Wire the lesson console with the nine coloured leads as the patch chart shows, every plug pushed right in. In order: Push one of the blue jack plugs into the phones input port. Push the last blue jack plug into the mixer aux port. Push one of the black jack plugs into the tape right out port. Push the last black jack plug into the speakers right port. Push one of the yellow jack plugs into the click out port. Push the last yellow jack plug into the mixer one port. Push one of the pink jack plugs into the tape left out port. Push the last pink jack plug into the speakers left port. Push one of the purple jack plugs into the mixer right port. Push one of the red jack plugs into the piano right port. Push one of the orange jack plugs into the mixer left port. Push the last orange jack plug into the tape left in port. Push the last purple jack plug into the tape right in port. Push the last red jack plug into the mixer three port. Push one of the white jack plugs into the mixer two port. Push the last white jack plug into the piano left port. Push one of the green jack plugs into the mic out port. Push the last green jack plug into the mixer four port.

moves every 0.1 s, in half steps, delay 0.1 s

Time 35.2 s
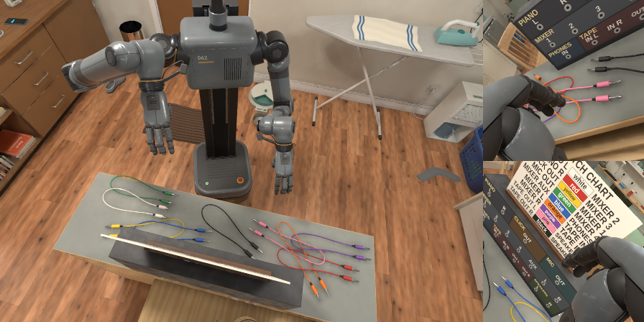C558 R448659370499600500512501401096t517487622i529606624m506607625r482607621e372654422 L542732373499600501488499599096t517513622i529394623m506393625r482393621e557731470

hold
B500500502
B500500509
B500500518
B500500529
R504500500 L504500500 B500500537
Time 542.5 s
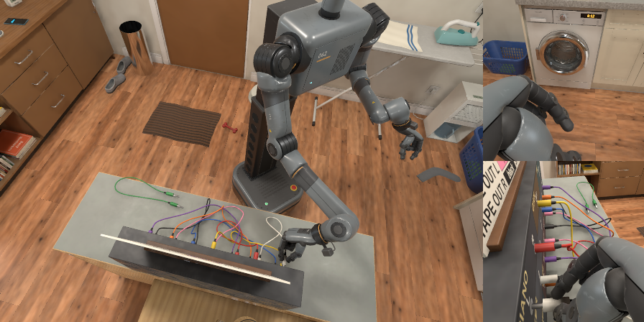C558 R545725294478581445419516556000t512538623i524556625m506545563r486543556e542694387 L678721397498583444403485481012t517473623i525434625m506456575r487460567e639699505

Rt510513496i499485494
Rt506510497i499488495
R498504499t504506498i499492497m500500501r500500501
Rt503504499i500494498m500499502
R498506499t501502499i500498499m500500501
Rt500501500i500501500m500500499r500500499
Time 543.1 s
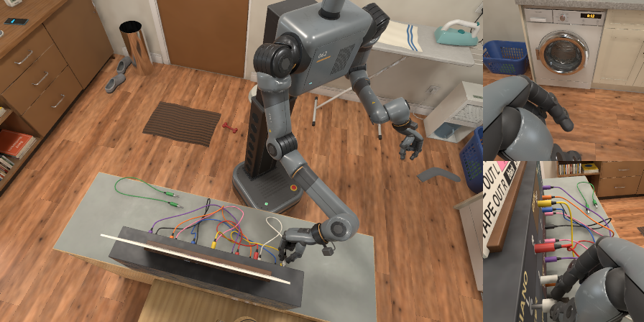C558 R545725294478580445419516556000t516537623i524557625m506545565r486543557e542694387 L678721396498583444403485481012t517473623i525434625m506456575r487460567e639699505

Rt500499500i500501500r500500499
Rt500498500i500501500
Rt500498500i500502500
Rt500495500i500505500m500500502r500499502
Rt501495500i501505500m500500506r500499505
Rt501495500r500498506
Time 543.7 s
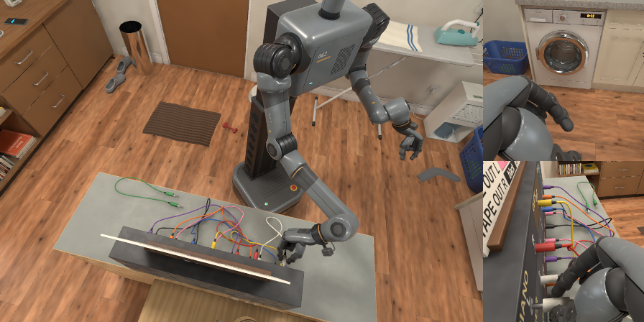C558 R545726294478581445419516556004t516533623i525561625m506545564r487542557e542694387 L677721396498583444403485481012t517473623i525434625m506456575r487460567e639699505

Rt501499500i500501500m500500506r500498506
Ri500499500m500500505r500499505
R500500507499500497500m500499505r500500504
R501500513500500496500
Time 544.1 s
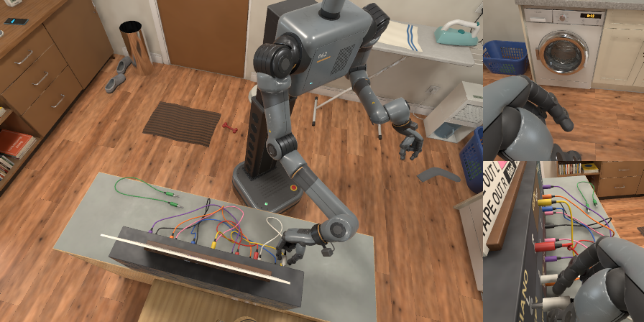C558 R545726294478581445419516556007t517530623i525563625m506544572r487540565e542694387 L677721396498583444403485481012t517473623i525434625m506456575r487460567e639699505

R501502517503498492500
R503502518501498491500
R501504520501498491500
R501504517500498493500
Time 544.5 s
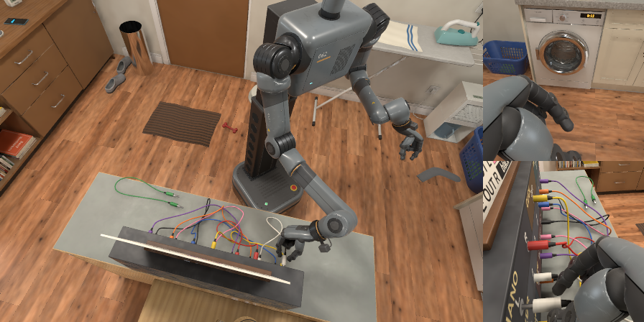C558 R546727298483582445419520555006t517531623i525562625m506544574r487540566e541696391 L677721396498583444403485481012t517473623i525434625m506456575r487460567e639699505

R500506512502500494500
R500506507500500496500
hold
R501502503
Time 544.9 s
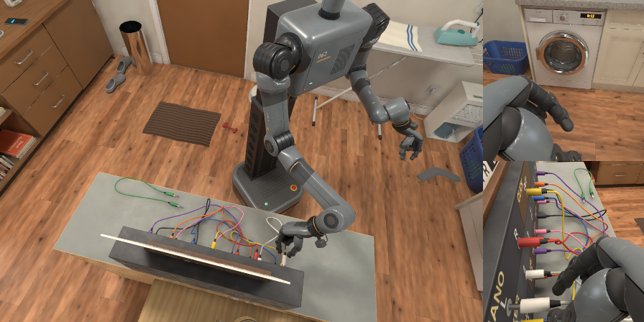C558 R546728300487583446420524555006t517531623i525562625m506544574r487540566e540697394 L677721396498583444403485481012t517473623i525434625m506456575r487460567e639699505

hold
hold
R501500498
R500498496t500502500i500496500
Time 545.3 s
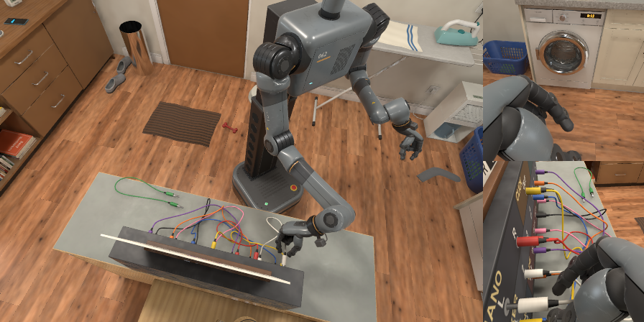C558 R546728300487583446420524555006t517531623i525562625m506544574r487540566e540697394 L677721396498583444403485481012t517473623i525434625m506456575r487460567e639699505

R500498496t500504500i499494500
Rt500504500i499494499
Rt500504500i499493499
Rt500504500i500494500
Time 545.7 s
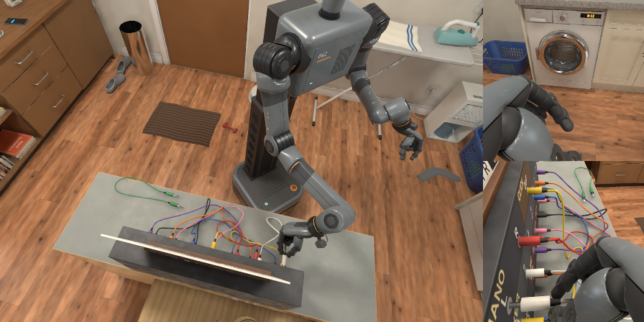C558 R546728300487583446420524555000t517535623i524556625m506544574r487540566e541697393 L677721396498583444403485481012t517473623i525434625m506456575r487460567e639699505

Rt500504500i500501500
Rt501502499i500497498
Rt501506498i500493497m500500498r500500498
Rt501509497i499489496m500500497r500500497
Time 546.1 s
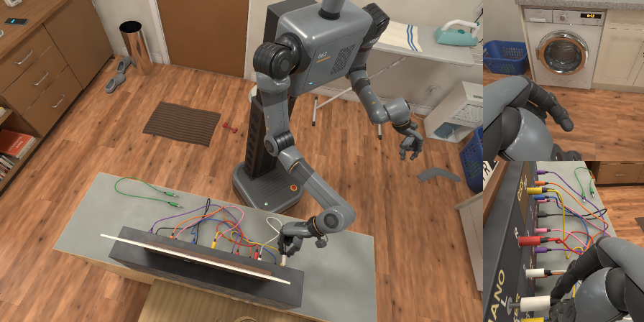C558 R546728300487583446420524555000t517536623i524555625m506544574r487540566e541697393 L677721396498583444403485481012t517473623i525434625m506456575r487460567e639699505

Ri499490496m500500497
Rt501510497i499490496m500500497r500500497
Ri499490496m500500497r500500497
Rm500500497
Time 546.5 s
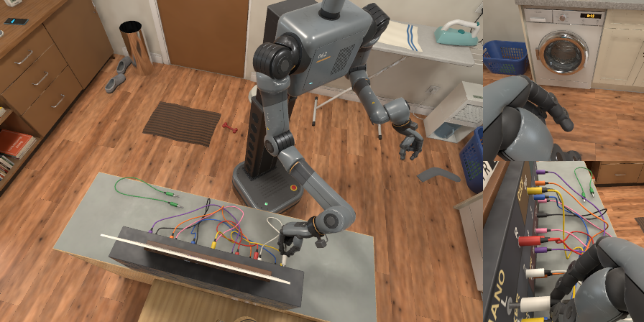C558 R546728300487583446420524555000t516537623i524553625m506544570r487540562e541697393 L677721396498583444403485481012t517473623i525434625m506456575r487460567e639699505

Rm500500497r500500497
hold
Rt502512496i499488495m500500497r500501497
R499498497t503518494i499482492m500500497
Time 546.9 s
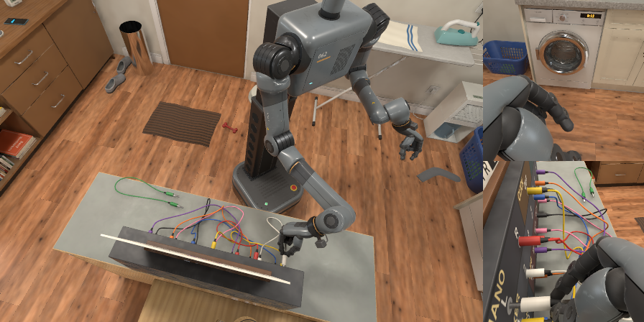C558 R546728300487583446420524555000t516537623i524553625m506544567r487541559e541697393 L677721396498583444403485481012t517473623i525434625m506456575r487460567e639699505

R499498494t503518493i499481491
R499498490t503518493m500501498r500501499
R501498484
R500500481r500501499
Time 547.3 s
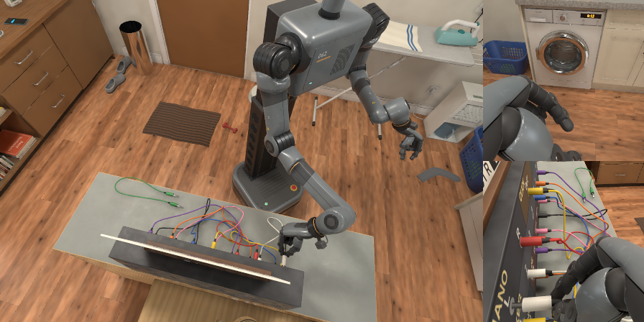C558 R546727299487583446420523555000t514539622i524554625m506545564r487542557e541696392 L677721396498583444403485481012t517473623i525434625m506456575r487460567e639699505

R498500477
R498500473
R496500469498498499500
R497502472
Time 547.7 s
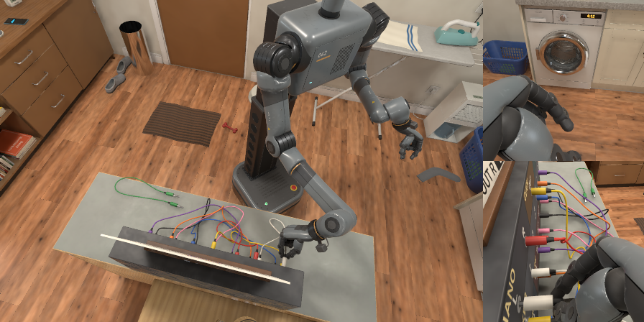C558 R546727296487583446420523555000t514540622i524554625m506545563r486542556e541695389 L677721397498583444403485481012t517473623i525434625m506456575r487460567e639699505

R498500477
hold
hold
hold
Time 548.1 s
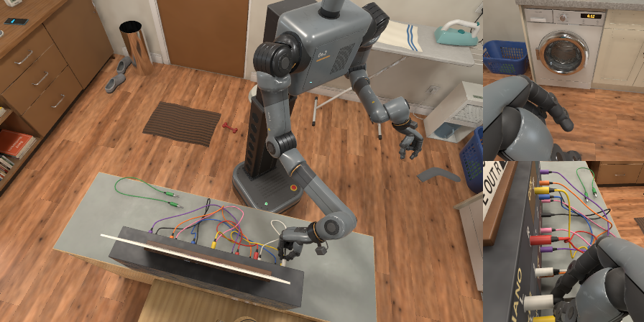C558 R545727295487583446420523556000t514540622i524555625m506545563r486542556e542695388 L678721397498583444403485481012t517473623i525434625m506456575r487460567e639699505

R500500488
R502500494
R503500495t504508497i499486494m500500502r500500502
R502500497t503496500i500500498m500500506r500498506
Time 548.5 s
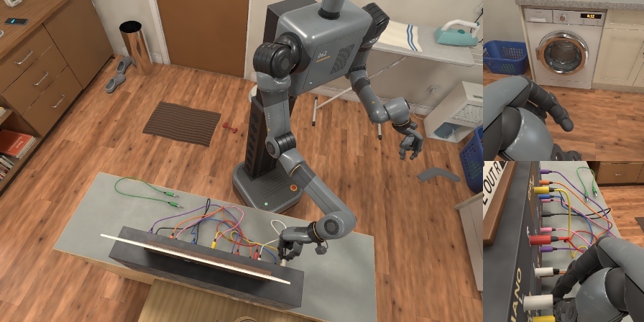C558 R545727296487583446420524555000t515540622i524555625m506545564r486542557e541695389 L677721396498583444403485481012t517473623i525434625m506456575r487460567e639699505

Rt502488502i501509500m500498509r500499507
Rt502487502i501511500m500499508
Rt501488501i501510500m500500506r500499505
R501500503t500495500i500504500
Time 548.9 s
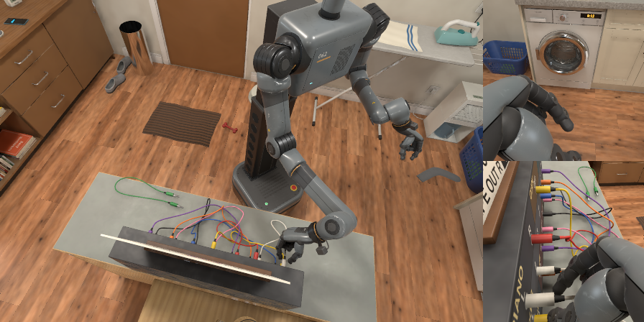C558 R546727295488583446420524555011t517527624i525566625m506543574r487541564e542695389 L678721396498583444403485481012t517473623i525434625m506456575r487460567e639699505

R502494508t500499500
R502486516t500501500i500499500e493504507
R504472527i500499500
R503464535t500501500
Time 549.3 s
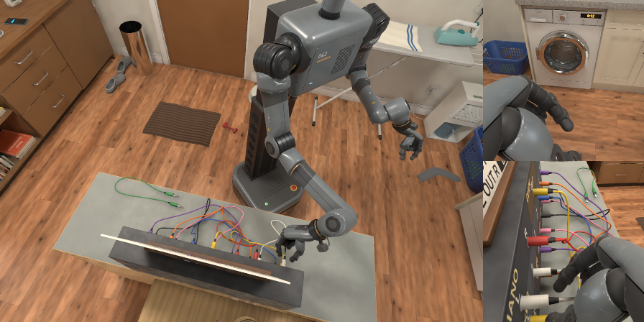C558 R546724298488583445420524554012t517526624i525566625m506544575r487540567e541696391 L678721396498583444403485481012t517473623i525434625m506456575r487460567e639698505

R491466544500494500500
R471476548500486500500
R446490551501476503500
R426502552501468503500e418528576
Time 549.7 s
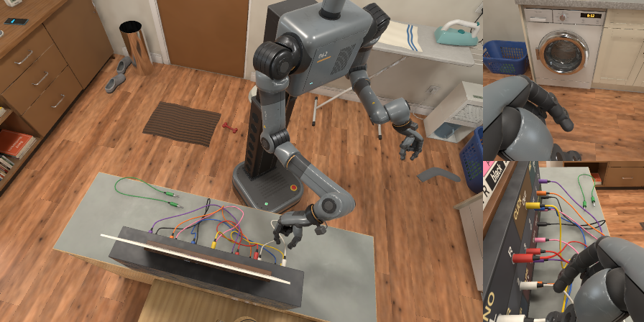C558 R543719307492583444416524548011t517527624i525566625m506544575r487540567e537700398 L678721396498583444403485481012t517473623i525434625m506456575r487460567e639698505

R413510551501464503500e405520584
R411512550501462503500e403510592
R411512550501462503500e402496594
R413512551501464503500e393482595
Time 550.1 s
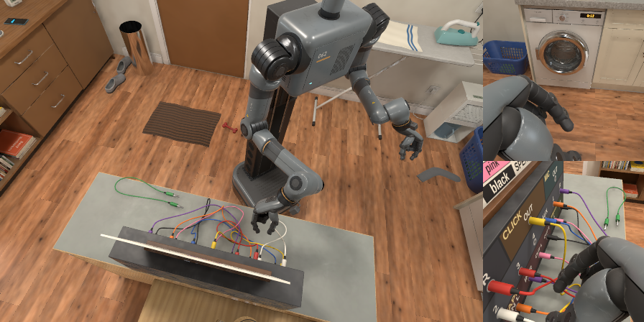C558 R523722319507583445404521520011t517527624i525566625m506544575r487540567e513703421 L677721396498583444403485481012t517473623i525434625m506456575r487460567e639698505

R414510549499464502500e397468598
R414512549501462503500e408456602
R411512550501462503500e420444603
R412514548501462503500e429434599
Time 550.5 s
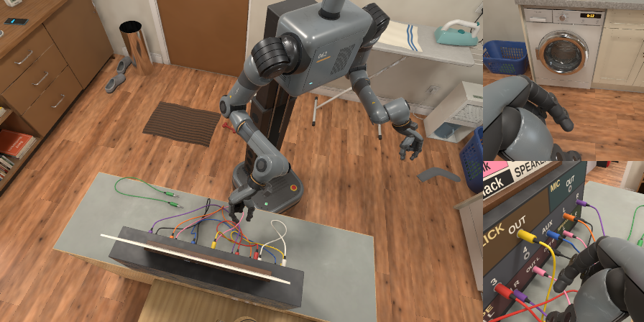C558 R505725330521583448402520492011t517527624i525566625m506544575r487540567e492694442 L677721396498583444403485481012t517473623i525434625m506456575r487460567e639698505

R411518543500462504500e435426589
R412524536500462504500e442422575
R411530531501462503500e446422558
R408534529502462501500e447422542
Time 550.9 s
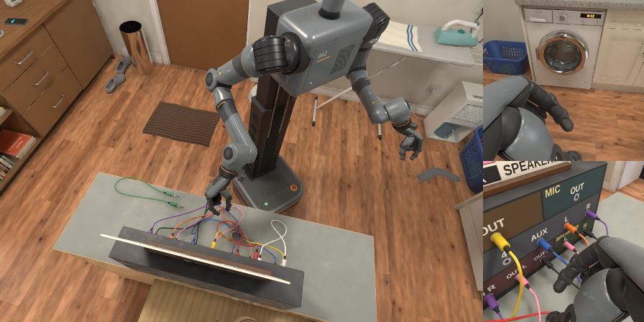C558 R489729337531584455407517468011t517527624i525566625m506544575r487540567e482682455 L678721396498583444403485481012t517473623i525434625m506456575r487460567e639698505

R409536527499462502500e448422526
R409536527499462502500
R411536528501462503500
R414534526501462503500
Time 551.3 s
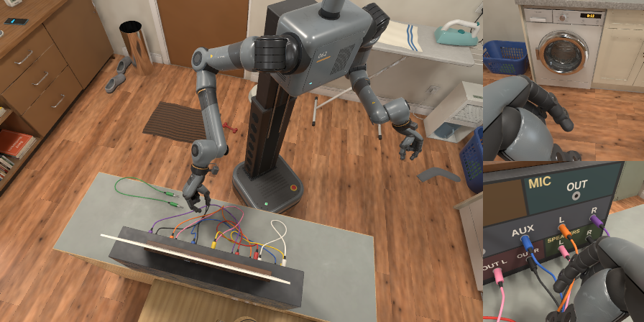C558 R467738344542584467421516440011t517527624i525566625m506544575r487540567e467661460 L677721396498583444403485481012t517473623i525434625m506456575r487460567e639698505

R427528522499468502500
R439522518500476500500e462444463
R447520516502478501500e476468470
R453520515502480501500e486484477
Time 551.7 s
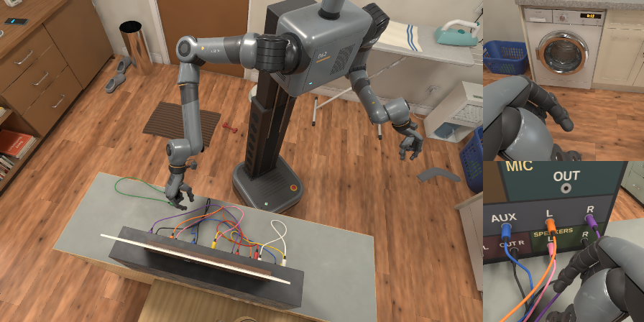C558 R452743348547585476435515426011t517527624i525566625m506544575r487540567e458648453 L677721396498583444403485481012t517473623i525434625m506456575r487460567e639699505

R460518515500482500500e487486475
R463516514502482501500e486486470
R464516512502482501500e494502480
R460516510500482500500e511542498
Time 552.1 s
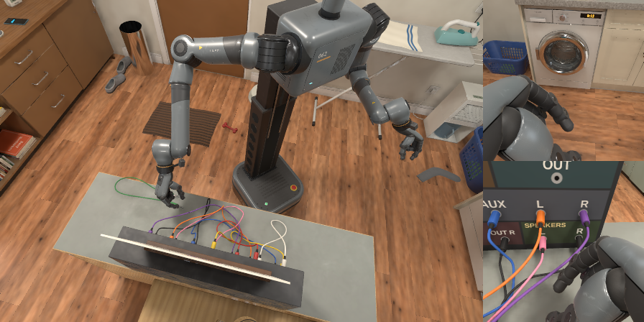C558 R444747351549585482445514418011t517527624i525566625m506544575r487540567e456647447 L677721396498583444403485481012t517473623i525434625m506456575r487460567e639698505

R446526518500478500500
R435536523502474501500
R444544521502478501500
R457544515499486502500
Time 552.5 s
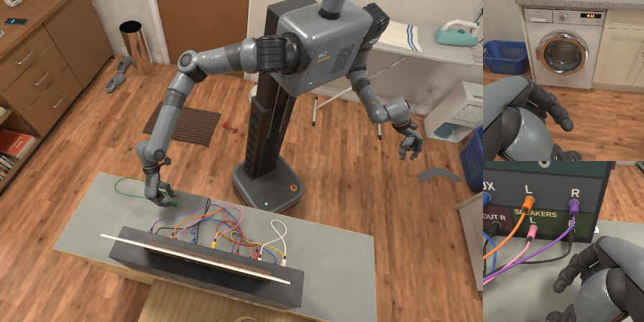C558 R431754355551585489458514410011t517527624i525566625m506544575r487540567e461663444 L677721396498583444403485481012t517473623i525434625m506456575r487460567e639699505

R474534512
R486520507
R494508506502500501500
hold
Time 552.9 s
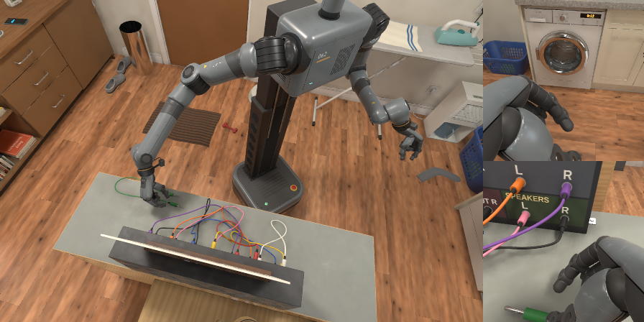C558 R427759356551586490460513409011t517527624i525566625m506544575r487540567e463668439 L677721396498583444403485481012t517473623i525434625m506456575r487460567e639699505

hold
hold
R503506502502508501500
R507512504502514501500t500502500i500498500
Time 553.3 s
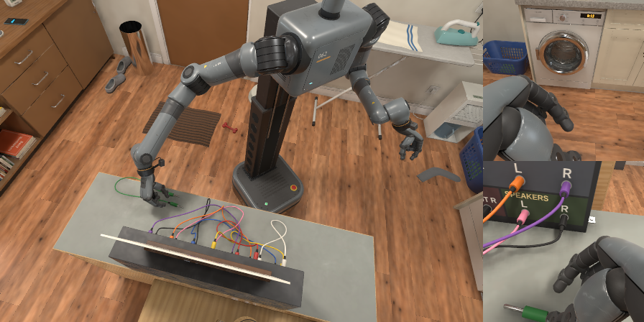C558 R427759356551586490460513409011t517527624i525566625m506544575r487540567e463667439 L677721396498583444403485481012t517473623i525434625m506456575r487460567e639699505

R513518509500520500500m500500499
R518524509499522502500t500507499i499494499m500500498r500501498
R518526505499516502500t499500500i500499500m500499500r500501500
R517524496t500504499i500497499m500499500
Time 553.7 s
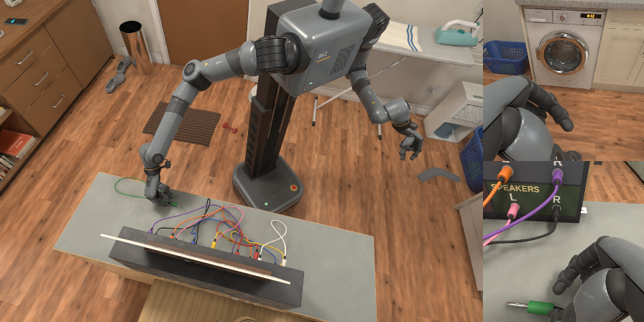C558 R430764358548586484447514416005t517531623i525562624m506544574r487540566e464667444 L677721396498583444403485481012t517473623i525434625m506456575r487460567e639699505

R512522496500502500500t500498500i500502500m500500501r500500501
R508518495t501503500i500498500m500501500
R506514499t501506499i500494499m500500498r500500497
R504508500t500509498i499491498m500500497
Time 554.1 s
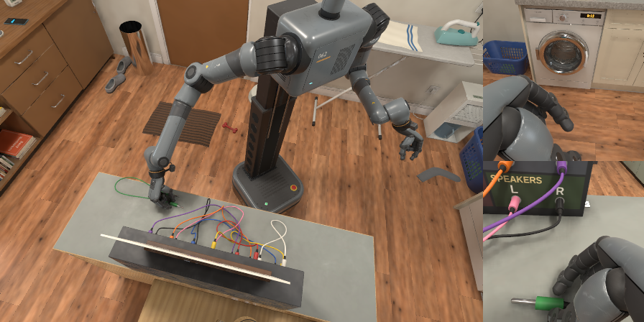C558 R433768357548586482446513417004t517532623i525561624m506544575r487541566e465669443 L677721396498583444403485481012t517473623i525434625m506456575r487460567e639699505

Rt499497501i500503501m500500501r500500501
R502504501t499496501
Rt500498500i500501500
Rt501504499i500497499m500500499r500500499
